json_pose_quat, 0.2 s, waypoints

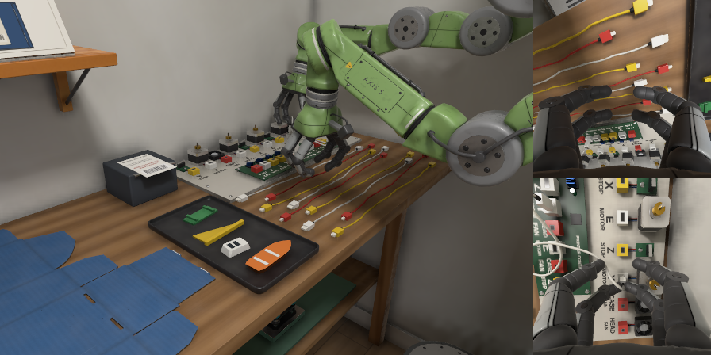R 709 -126 63, 6 27 -96, 100 2 7, 38, tips 18 -31 147, 18 22 146, -18 9 143, -18 -7 143. L 404 179 89, 11 -11 -99, 34 94 -7, 26, tips 18 21 131, 18 -21 131, -18 -21 131, -18 21 130. Base. Camera -28 831 416, 60 -69 -41, -75 -66 1
{"right": {"position": [0.709, -0.126, 0.063], "rotation": [0.074, -0.691, -0.710, -0.118], "gripper": 0.038, "thumb": [0.018, -0.031, 0.147], "index": [0.018, 0.022, 0.146], "middle": [-0.018, 0.009, 0.143], "ring": [-0.018, -0.007, 0.143]}, "left": {"position": [0.404, 0.179, 0.089], "rotation": [0.065, 0.171, 0.982, -0.045], "gripper": 0.026, "thumb": [0.018, 0.021, 0.131], "index": [0.018, -0.021, 0.131], "middle": [-0.018, -0.021, 0.131], "ring": [-0.018, 0.021, 0.130]}, "base": [0.000, 0.000, 0.000]}

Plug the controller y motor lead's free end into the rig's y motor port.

{"right": {"position": [0.708, -0.126, 0.061], "index": [0.018, 0.023, 0.147], "middle": [-0.018, -0.008, 0.134], "ring": [-0.018, 0.011, 0.133]}, "left": {"position": [0.404, 0.180, 0.088], "thumb": [0.018, 0.022, 0.131], "index": [0.018, -0.022, 0.131]}}
